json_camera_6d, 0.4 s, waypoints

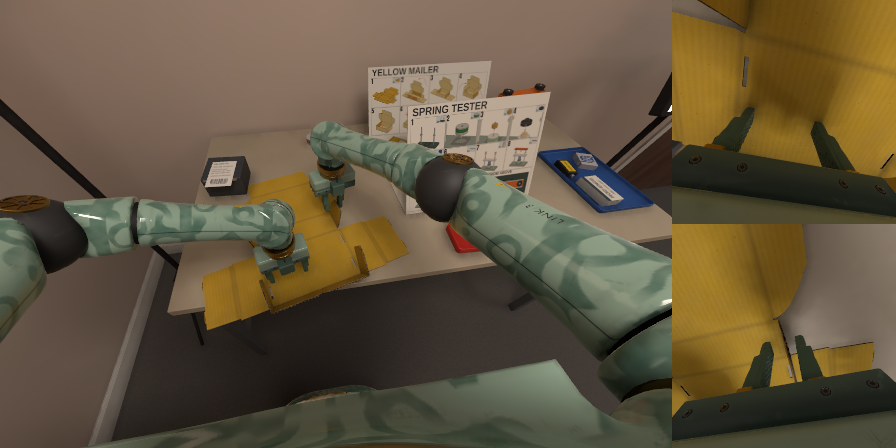R -8 -56 701, 1 61 79, 92 -31 22, 30. L -121 123 620, -1 60 80, 93 -30 23, 76. Base. Head -9 53. Camera 583, 0 -61 -80
{"right": {"position": [-0.008, -0.056, 0.701], "rotation": [-0.383, -0.725, 0.572, 0.924, -0.310, 0.225], "gripper": 0.030}, "left": {"position": [-0.121, 0.123, 0.620], "rotation": [-0.378, -0.742, 0.554, 0.926, -0.298, 0.233], "gripper": 0.076}, "base": [0.000, 0.000, 0.000], "head": [-0.150, 0.921]}

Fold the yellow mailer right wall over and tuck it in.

{"right": {"position": [-0.008, -0.055, 0.701], "rotation": [-0.384, -0.727, 0.570, 0.923, -0.312, 0.224], "gripper": 0.025}, "left": {"position": [-0.122, 0.124, 0.623], "rotation": [-0.377, -0.744, 0.551, 0.926, -0.288, 0.244], "gripper": 0.076}, "base": [0.000, 0.000, 0.000], "head": [-0.149, 0.921]}
